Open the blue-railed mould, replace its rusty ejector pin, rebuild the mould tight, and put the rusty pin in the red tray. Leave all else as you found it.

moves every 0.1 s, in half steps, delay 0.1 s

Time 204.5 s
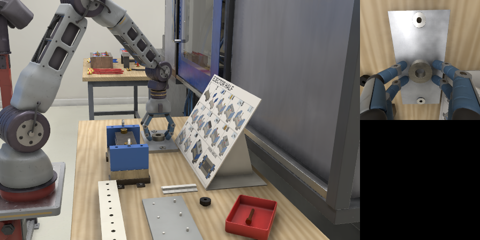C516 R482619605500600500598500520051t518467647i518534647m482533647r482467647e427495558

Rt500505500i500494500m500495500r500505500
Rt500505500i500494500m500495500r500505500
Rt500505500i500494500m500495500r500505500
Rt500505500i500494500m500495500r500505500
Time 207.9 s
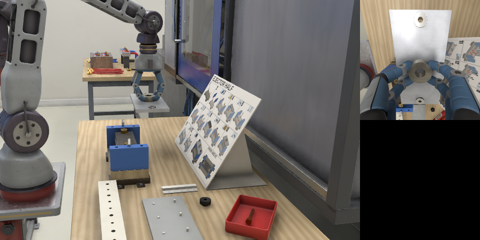C516 R474576580500600501598500521029t519478645i518523646m482522646r482479646e400482533

R468502406499498502500
R468502406
R468502406
R469502404
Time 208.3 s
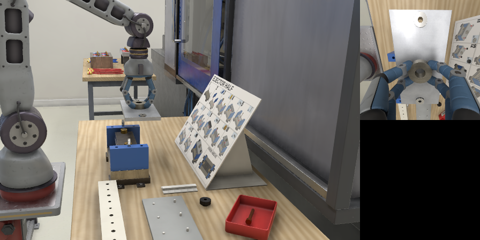C516 R468578561499600501598501522029t519478645i518523646m482522646r482479646e388481525

R468502406498498499500
R470506410i501449466m501452467r501548467
R477514432i501449466m501451467r501548467
R487522457i501449466m501452467r501548467
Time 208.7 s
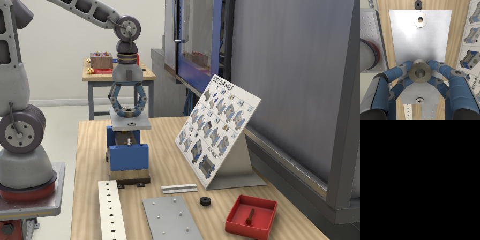C516 R461579542500600501597500523029t519478645i518523646m482522646r482479646e376481522

R494516482i501449466m501451467r501548468
R498502493i501449466m501451467r501548468
Ri501449466m501451467r501548468
Rt498535481i501449466m501452467r501548468
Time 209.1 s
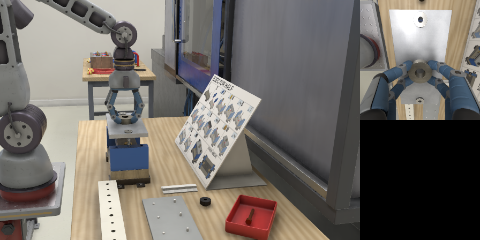C516 R460583538500600500597500523029t520478645i518523646m482522646r482479646e375482522

Ri501449466m501451467r501548468
R502496501i501449466m501451467r501548467
R502500501i502449467m502451467r502548468
R500502500500498500500i502449467m502451467r502548468
